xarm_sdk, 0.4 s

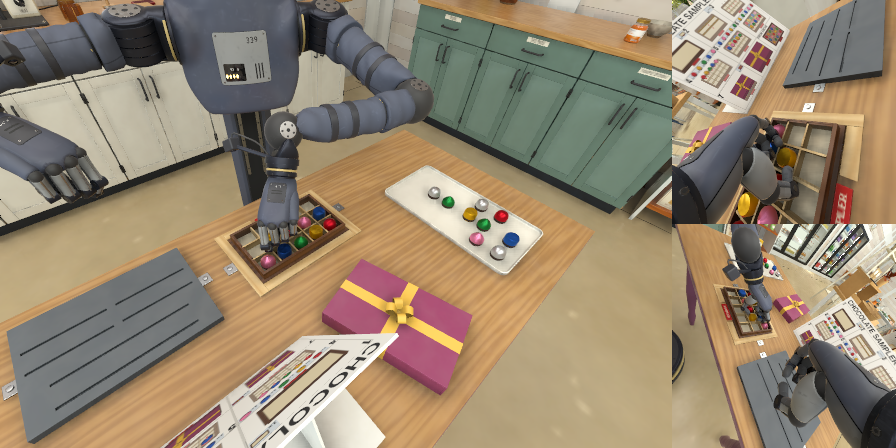R 500 -300 179, 0 0 -100, 50 87 0, 0, tips 17 35 107, 18 58 108, 7 43 74, -10 40 66, -21 39 60. L 516 -27 6, 0 -1 -100, -92 39 0, 19, tips 17 -23 106, 17 -71 108, 6 -43 72, -10 -40 64, -22 -41 56. Base. Camera 966 -67 515, -64 26 -72, 33 94 4
right.set_servo_cartesian([500.5, -299.7, 179.1, 179.9, 0.0, 150.1])
right.set_gripper_position(4)
right.move_thumb(17.2, 35.2, 106.7)
right.move_index(18.3, 58.1, 108.1)
right.move_middle(6.5, 43.1, 73.9)
right.move_ring(-10.1, 40.1, 65.8)
right.move_little(-21.1, 38.8, 59.6)
left.set_servo_cartesian([515.5, -26.9, 5.8, -179.8, -0.4, -112.8])
left.set_gripper_position(171)
left.move_thumb(17.3, -22.8, 106.3)
left.move_index(17.3, -70.8, 107.9)
left.move_middle(6.4, -43.4, 72.5)
left.move_ring(-9.8, -40.4, 63.5)
left.move_little(-21.8, -40.8, 55.9)
base.move(0.0, 0.0, 0.0)

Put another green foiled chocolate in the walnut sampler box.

right.set_servo_cartesian([500.4, -299.6, 179.2, 179.9, 0.0, 150.1])
right.set_gripper_position(9)
right.move_index(18.2, 58.0, 108.1)
right.move_middle(6.5, 43.9, 73.8)
right.move_ring(-10.2, 40.4, 65.3)
right.move_little(-21.6, 39.5, 58.9)
left.set_servo_cartesian([515.5, -27.2, 11.6, -179.8, -0.4, -112.8])
left.move_thumb(17.2, -22.7, 106.3)
left.move_index(17.3, -70.4, 108.0)
left.move_middle(6.4, -43.4, 73.8)
left.move_ring(-9.8, -40.4, 65.5)
left.move_little(-20.9, -38.7, 59.6)
base.move(-0.2, 0.0, 0.0)
